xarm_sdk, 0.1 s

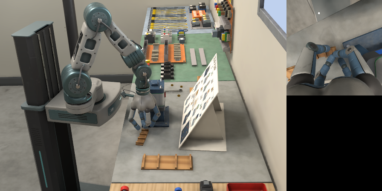R 326 -23 836, 0 0 -100, 82 57 0, 42, tips 0 -30 158, 9 0 152, 0 30 158, -8 0 152. Base. Camera 767 -1436 1713, -27 86 -44, 96 27 -5
arm.set_servo_cartesian([326.3, -23.4, 836.5, -180.0, -0.2, 124.6])
arm.set_gripper_position(222)
arm.move_thumb(0.0, -30.4, 157.6)
arm.move_index(8.7, 0.0, 151.6)
arm.move_middle(0.0, 30.4, 157.6)
arm.move_ring(-8.0, 0.0, 152.0)
base.move(0.0, 0.0, 0.0)

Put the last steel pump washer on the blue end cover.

arm.set_servo_cartesian([326.6, -21.3, 876.2, -180.0, -0.2, 122.8])
arm.set_gripper_position(221)
arm.move_thumb(0.0, -30.5, 157.6)
arm.move_index(-6.0, 0.0, 141.7)
arm.move_middle(0.0, 30.2, 157.4)
arm.move_ring(5.9, 0.0, 142.5)
